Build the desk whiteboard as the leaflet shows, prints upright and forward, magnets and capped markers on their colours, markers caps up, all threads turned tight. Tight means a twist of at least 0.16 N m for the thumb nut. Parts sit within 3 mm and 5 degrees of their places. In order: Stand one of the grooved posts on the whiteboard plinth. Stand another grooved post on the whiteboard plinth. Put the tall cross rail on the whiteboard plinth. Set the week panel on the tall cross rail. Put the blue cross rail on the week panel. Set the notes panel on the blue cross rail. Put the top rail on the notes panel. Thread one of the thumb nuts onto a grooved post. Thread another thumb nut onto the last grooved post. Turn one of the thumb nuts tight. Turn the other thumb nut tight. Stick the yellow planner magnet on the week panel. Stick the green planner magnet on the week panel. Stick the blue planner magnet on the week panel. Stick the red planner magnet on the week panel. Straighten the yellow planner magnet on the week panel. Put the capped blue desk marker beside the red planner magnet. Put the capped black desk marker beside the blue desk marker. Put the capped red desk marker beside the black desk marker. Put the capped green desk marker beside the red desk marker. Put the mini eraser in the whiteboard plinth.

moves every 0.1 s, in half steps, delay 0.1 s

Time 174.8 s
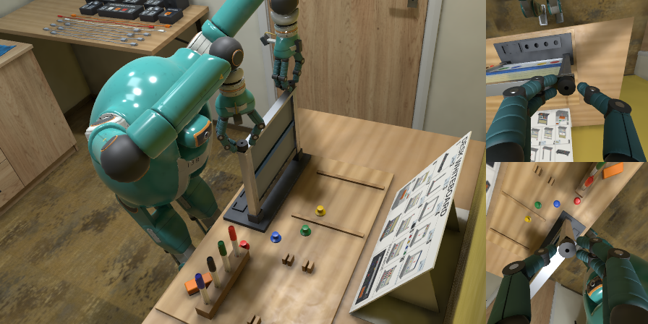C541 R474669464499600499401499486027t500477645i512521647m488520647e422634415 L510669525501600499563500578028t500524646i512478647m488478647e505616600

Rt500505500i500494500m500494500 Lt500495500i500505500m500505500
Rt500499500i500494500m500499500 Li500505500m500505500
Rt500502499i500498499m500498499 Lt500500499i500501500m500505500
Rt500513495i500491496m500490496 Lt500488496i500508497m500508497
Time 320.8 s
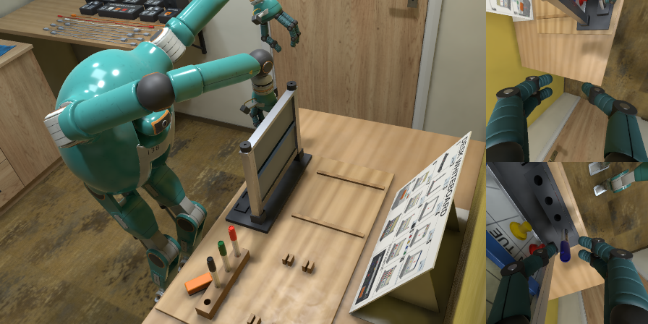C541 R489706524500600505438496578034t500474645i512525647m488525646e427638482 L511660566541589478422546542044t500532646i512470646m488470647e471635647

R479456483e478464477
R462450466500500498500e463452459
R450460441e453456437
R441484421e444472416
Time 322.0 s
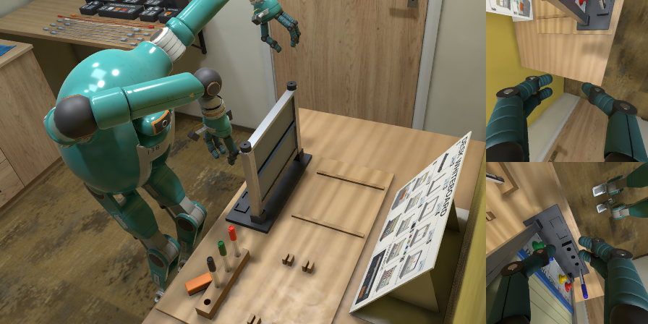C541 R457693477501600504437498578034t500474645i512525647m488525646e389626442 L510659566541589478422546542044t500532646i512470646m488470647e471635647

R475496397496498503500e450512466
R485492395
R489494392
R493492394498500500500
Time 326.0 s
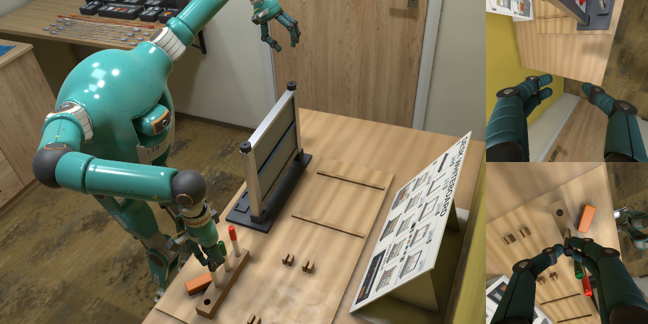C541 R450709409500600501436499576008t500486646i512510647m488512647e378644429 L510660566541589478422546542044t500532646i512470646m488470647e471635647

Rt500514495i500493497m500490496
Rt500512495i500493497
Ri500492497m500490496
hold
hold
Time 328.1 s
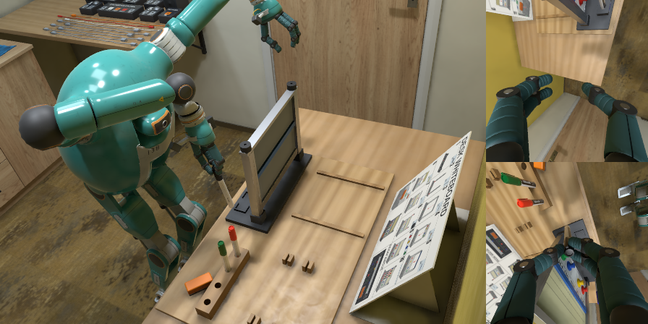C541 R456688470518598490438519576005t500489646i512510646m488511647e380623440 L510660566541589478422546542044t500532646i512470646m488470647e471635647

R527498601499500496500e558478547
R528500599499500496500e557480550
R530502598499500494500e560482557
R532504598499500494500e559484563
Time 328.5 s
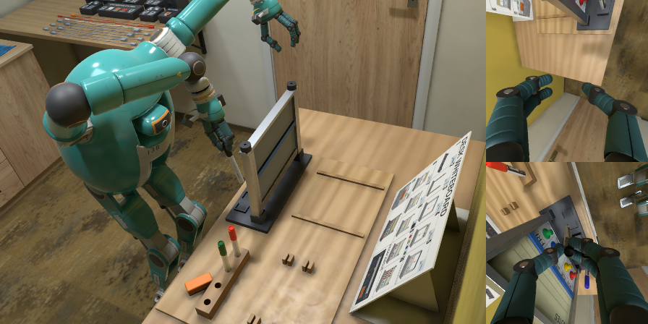C541 R462688492521597488439522576005t500489646i512510646m488511647e393618451 L510660566541589478422546542044t500532646i512470646m488470647e471635647

R534510596497500494500e560490567
R536512596497500492500e558494572
R538514595499500492500e555496578
R537520589499500492500
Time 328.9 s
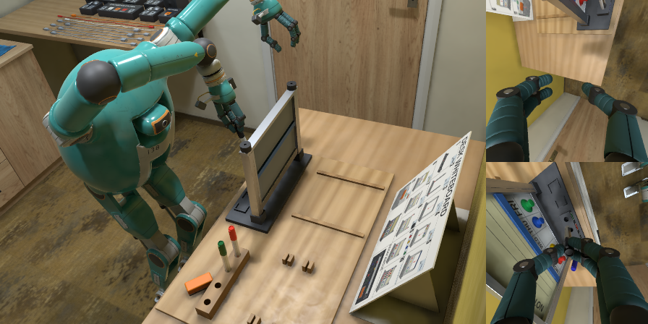C541 R470690513525596486441527576005t500489646i512510646m488511647e406617468 L510660566541589478422546542044t500532646i512470646m488470647e471635647

R530532562497500494500
R524540533
R514534510
R506522499
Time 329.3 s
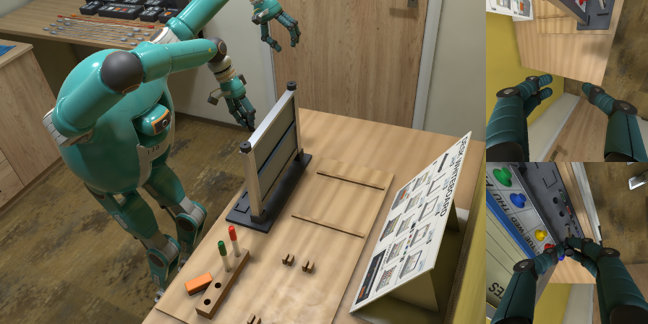C541 R476698522527595484441529575005t500489646i512510646m488511647e414620476 L511660566541589478422546542044t500532646i512470646m488470647e471635647

R502510498502500498500
hold
hold
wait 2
R500500498500500498500
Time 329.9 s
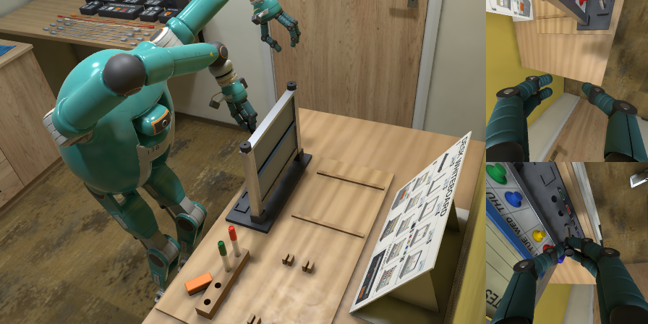C541 R476699522528595485442529576005t500489646i512510646m488511647e414621475 L510660566541589478422546542044t500532646i512470646m488470647e471635647

R497502496499500494500
R495506497501498494500
R497508496501500494500e491492495
R499508496499500496500
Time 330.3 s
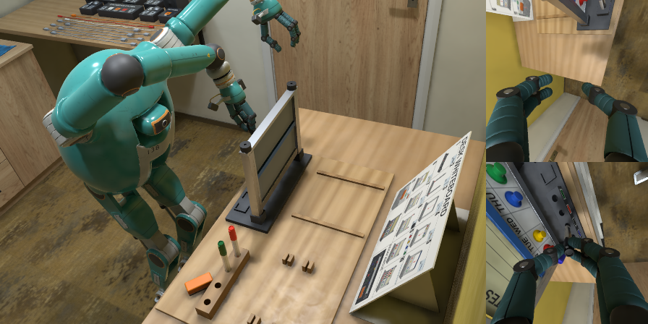C541 R476700521532593485443532576005t500489646i512510646m488511647e413620475 L510660566541589478422546542044t500532646i512470646m488470647e471635647

R500508498
R498508500
R496508501
R498506500502500502500
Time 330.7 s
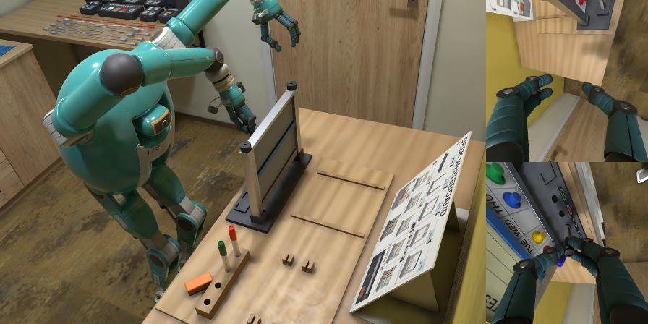C541 R475702521533593485443532575005t500489646i512510646m488511647e413620475 L510660566541589478422546542044t500532646i512470646m488470647e471635647

R500506500503500506500
R502504500503500506500
hold
hold
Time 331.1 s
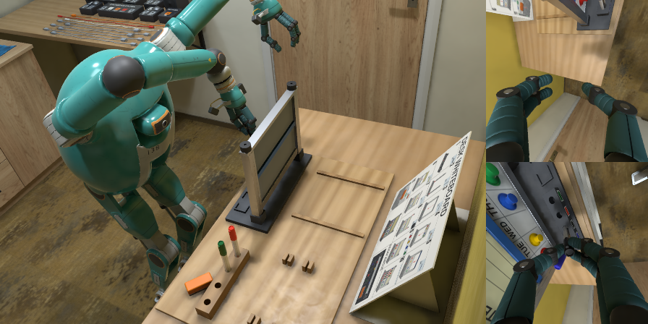C541 R475703521530594487442529576005t500489646i512510646m488511647e414621474 L511660566541589478422546542044t500532646i512470646m488470647e471635647

hold
R509498494503500506500
R518498489506500513500
R528500485509502521500
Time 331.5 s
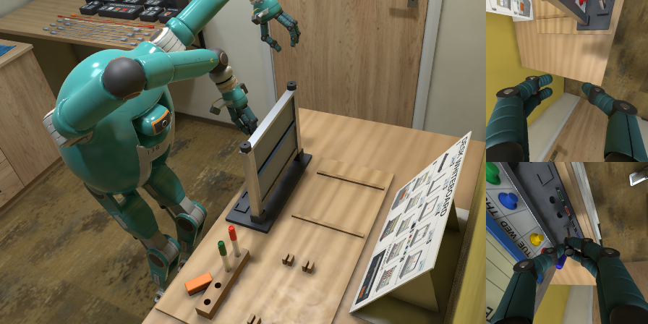C541 R477702520527595488441526576005t500489646i512510646m488511647e414622473 L510660566541589478422546542044t500532646i512470646m488470647e471635647

R532502483512502524500
R532510483514500524500
R528518483511500520500
R520518487507500515500t500511495i500492497m500490496
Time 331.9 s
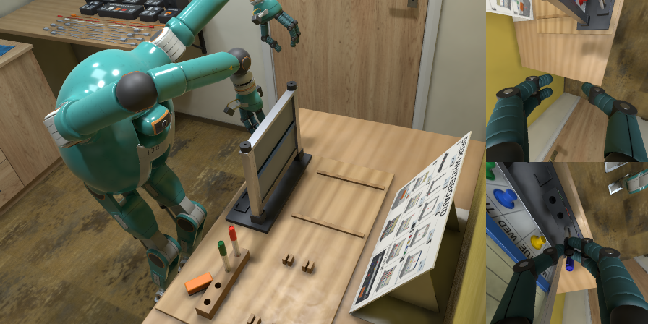C541 R484704516508600499438506579005t500489646i512510646m488511647e421633472 L510660566541589478422546542044t500532646i512470646m488470647e471635647

R511514494504500510500t500512495e511516508
R504508497
hold
hold
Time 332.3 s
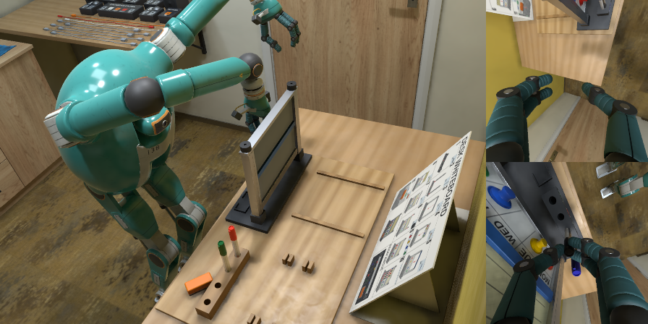C541 R485706515504600500438502579005t500489646i512510646m488511647e422636473 L510660566541589478422546542044t500532646i512470646m488470647e471635647

hold
Rt500509496i500494497m500492497
Rt500503499i500498499m500497499
Rt500499500i500501500m500501500
Rt500498500i500502500m500502500
Rt500497500i500503500m500503500
Rt500496500i500504500m500504500
Rt500488499i500513500m500512499
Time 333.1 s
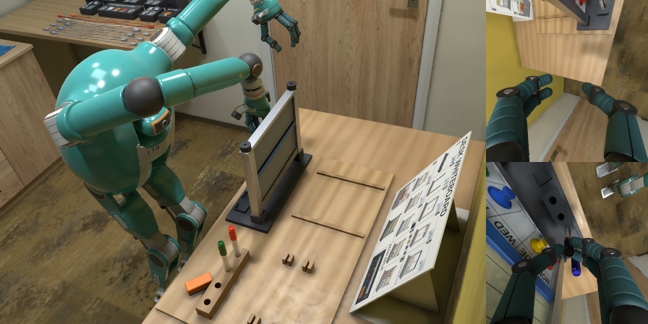C541 R485706515504600500438502579011t500486646i512513646m488514647e422636473 L510660566541589478422546542044t500532646i512470646m488470647e471635647

hold
Rt500491500m500508500
Rt500496500
hold
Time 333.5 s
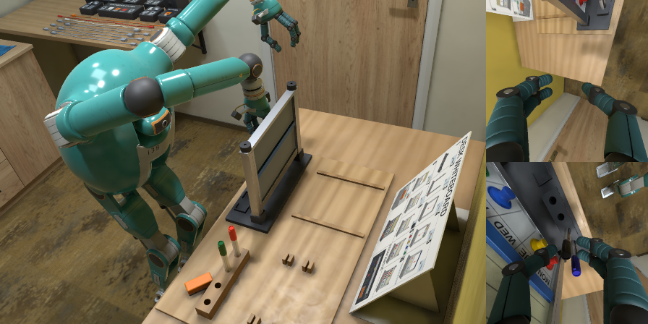C541 R485706515504600500438502579032t500475645i512524646m488524646e422636473 L510660566541589478422546542044t500532646i512470646m488470647e471635647

hold
hold
hold
R500496502
R498486502
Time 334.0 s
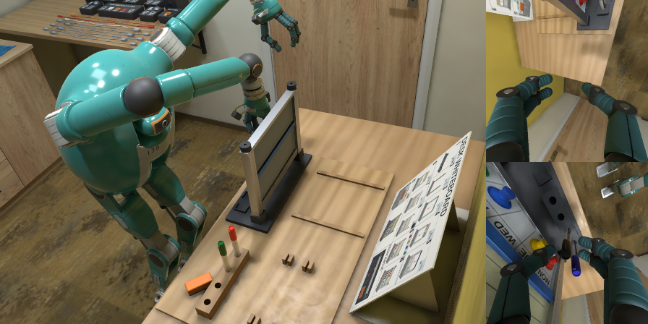C541 R485706515504600500438502579034t500474645i512525646m488525647e422635473 L510660566541589478422546542044t500532646i512470646m488470647e471635647

R494474499
R480456489
R465446473
R451460449e451464449
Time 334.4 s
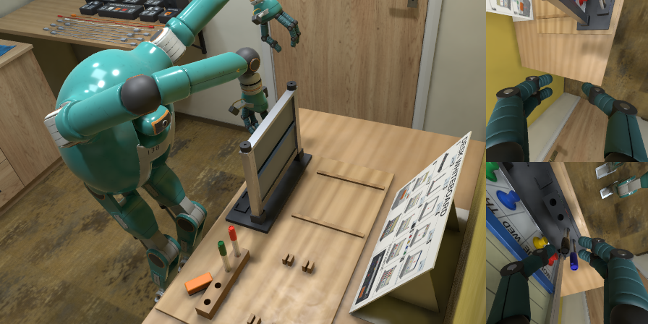C541 R482699514504600500438502579034t500474645i512525646m488525647e418631469 L511660566541589478422546542044t500532646i512470646m488470647e471635647

R440480431e440472433
R437488421e435482425
R438488419e432488428
R444490418e433496434
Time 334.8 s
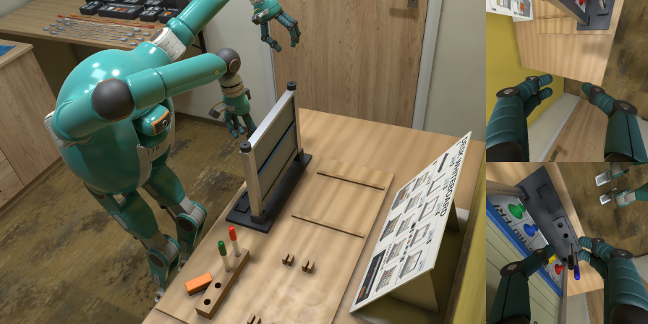C541 R469693499505600500438503579034t500474645i512525646m488525647e403626454 L510659566541589478422546542044t500532646i512470646m488470647e471635647

R447492413e434502440
R457490410e434506446
R467490406500498502500e442510455
R482494402499498504500e456514465
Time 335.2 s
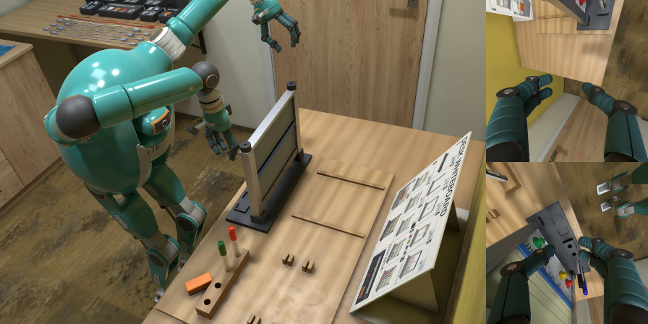C541 R458691479504600501438502578034t500474645i512525646m488525647e389627441 L510660566541589478422546542044t500532646i512470646m488470647e471635647

R498494401e470514475
R510496401498500502500e483514482
R516494400498500502500
R518494400498500502500
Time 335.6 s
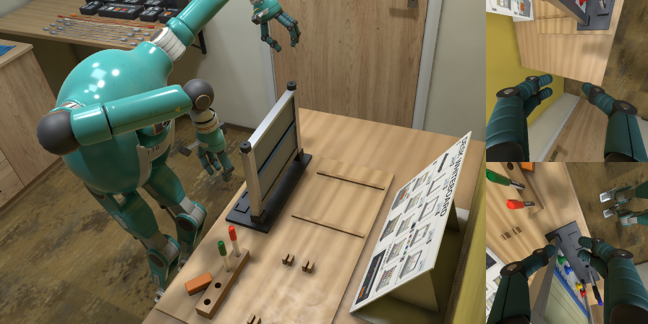C541 R457690460503600501437501578034t500474645i512525646m488525647e384630438 L510660566541589478422546542044t500532646i512470646m488470647e471635647

R517494402498498502500
R515502404498498502500
R512518413498498502500e516518497
R505542444498498502500e510516496
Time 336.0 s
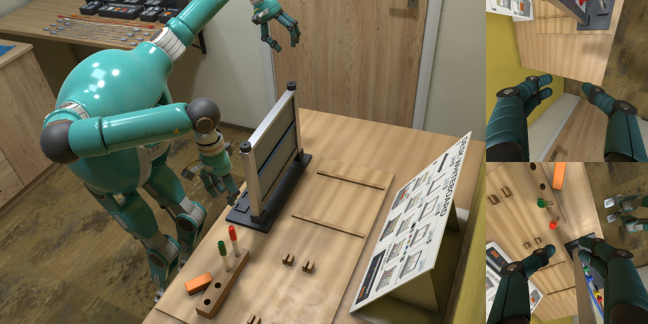C541 R461690436501600501436500577034t500474645i512525646m488525647e386635435 L510660566541589478422546542044t500532646i512470646m488470647e471635647

R500558478
R499550496
R498532500
R500514500
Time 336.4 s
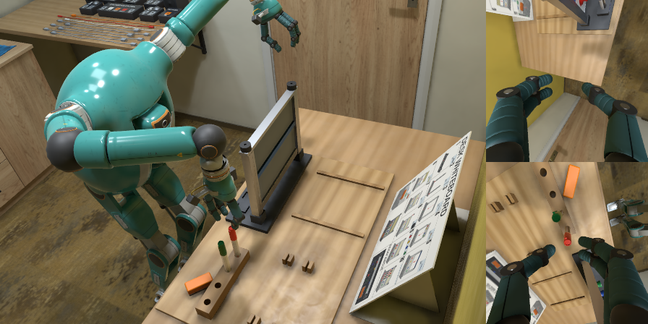C541 R461700431500600500436500577034t500474645i512525646m488525647e386639434 L510660566541589478422546542044t500532646i512470646m488470647e471635647

hold
R500500502
hold
hold
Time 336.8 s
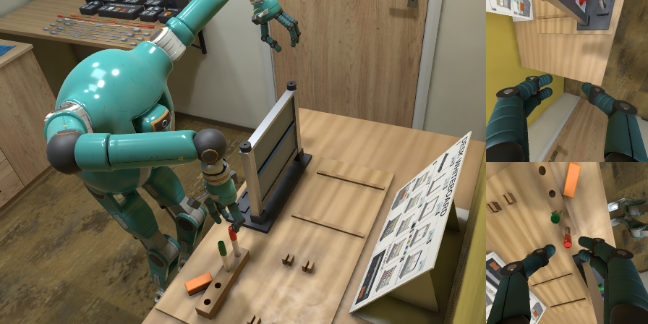C541 R461701431500600500436500577034t500474645i512525646m488525647e386639434 L510660566541589478422546542044t500532646i512470646m488470647e471635647

hold
R502506500t500501500m500498500
R502514502t500506498i500496499m500495498
R502526502500498502500t500501500i500499500m500498499
R502534502t500506499i500495499m500495499
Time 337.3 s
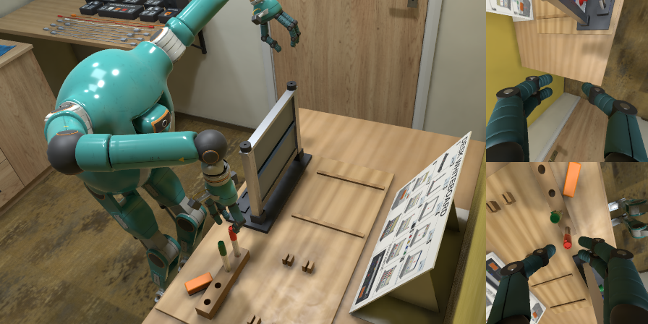C541 R462704431500600500436500577030t500476644i512524646m488522646e387641433 L510660566541589478422546542044t500532646i512470646m488470647e471635647

R502530502t500500501i500499501m500500501
R500520502t500503500i500497500m500498500
R500510500t500498501i500501501m500501501
hold
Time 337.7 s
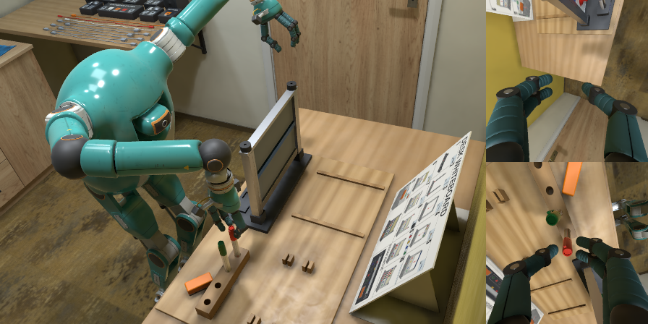C541 R462709431499600500435499576026t500478645i512522646m488521646e388643433 L510660566541589478422546542044t500532646i512470646m488470647e471635647

R500500500i500501500
hold
Rt500504500i500496500m500495500
Rt500505500i500495500
Rt500505500m500494500
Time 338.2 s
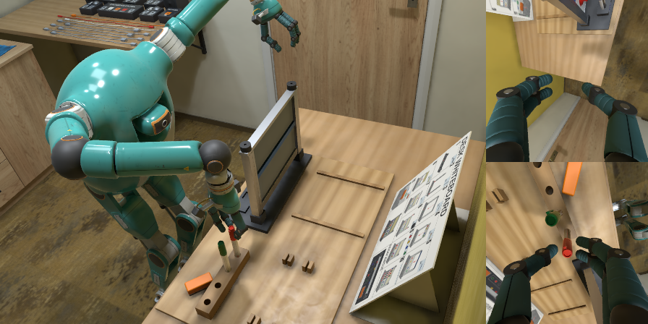C541 R462709431499600500435500576023t500480645i512520647m488519647e388643433 L510660566541589478422546542044t500532646i512470646m488470647e471635647

Rt500505500i500495500m500494500
Rt500505500i500495500m500495500
Rt500505500i500495500m500494500
Rt500505500i500495500m500494500
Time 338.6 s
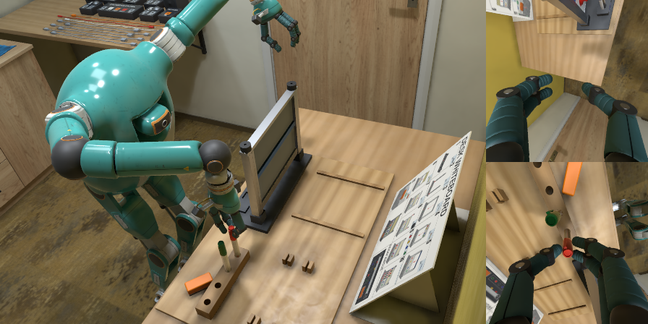C541 R462709431499600500435500576011t500485645i512514647m488513647e388643433 L510660566541589478422546542044t500532646i512470646m488470647e471635647

Rt500500501i500495500m500499500
Rt500499500i500495500
Ri500495500m500500499
Ri500495500
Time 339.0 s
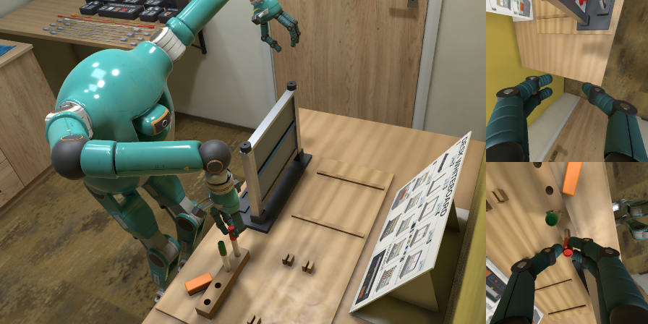C541 R462709431499600500435500576009t500485646i512509647m488512647e388643433 L510660566541589478422546542044t500532646i512470646m488470647e471635647

Rt500504499i500498499m500497499
Rt500509497i500496498m500493498
Rt500510497
Rt500509496i500495497m500493497
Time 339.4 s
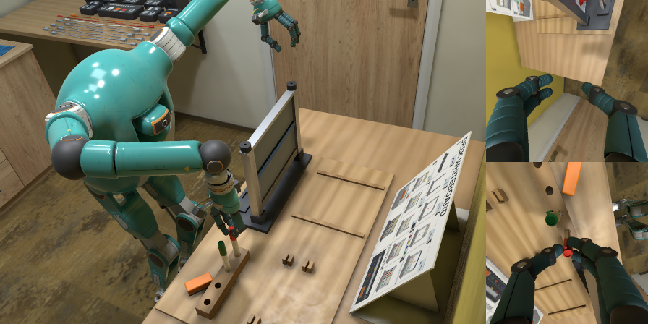C541 R462709431499600500435500576006t500487646i512508647m488511647e388643433 L510660566541589478422546542044t500532646i512470646m488470647e471635647

Rt500510496i500494497m500491497
Ri500493497m500490496
Rt500510496
Ri500494498
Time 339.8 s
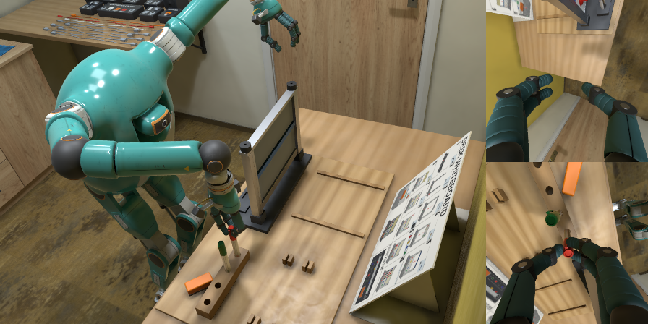C541 R462709431499600500435499576005t500487645i512507646m488511647e388643433 L510660566541589478422546542044t500532646i512470646m488470647e471635647

hold
R500498500
R500486500
R500468502
R500444510498500498500e495474509
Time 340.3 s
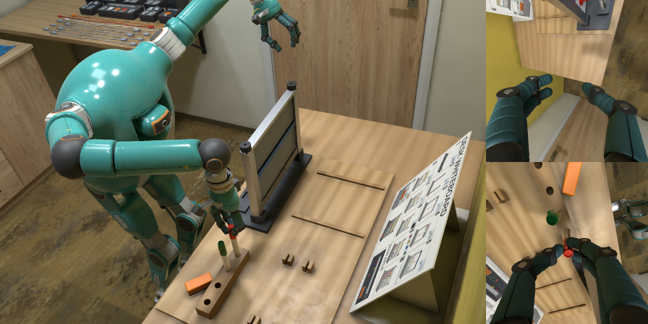C541 R462706431499600500435499576005t500487645i512507646m488511647e388642433 L510660566541589478422546542044t500532646i512470646m488470647e471635647

R498432525e488464512
R492448560497500494500e481462509
R488478589494502491500
R488482601494502489500
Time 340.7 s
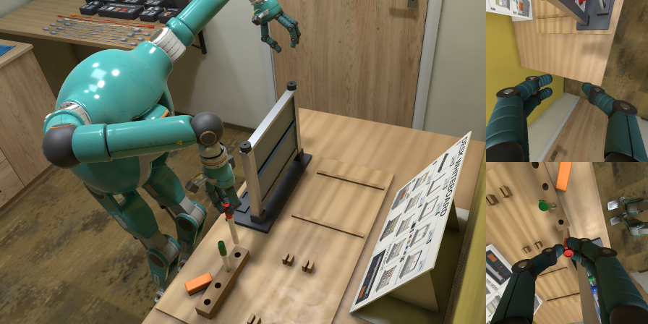C541 R461696441503600498435504576005t500487645i512507646m488511647e385636435 L511660566541589478422546542044t500532646i512470646m488470647e471635647

R489488605496500490500
R491488605496500488500i500494497m500489495e503474516
R495490604494500489500i500495498m500490496e512468524
R501488605494500489500e524468533
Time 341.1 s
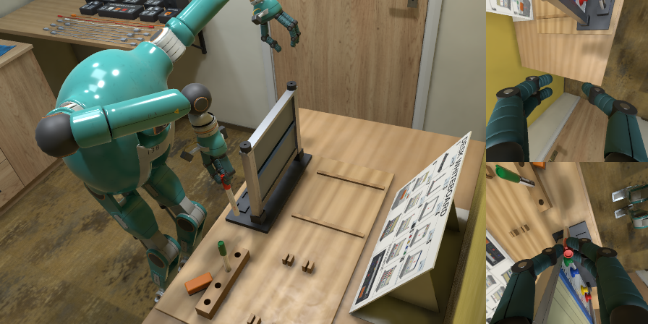C541 R459693467512599492437514576005t500487645i512507646m488511647e384628439 L510660566541589478422546542044t500532646i512470646m488470647e471635647

R509488604494502489500e535472539
R521488602494502487500e544474546
R532486598494500487500e552472558
R534490598494500487500e553474564
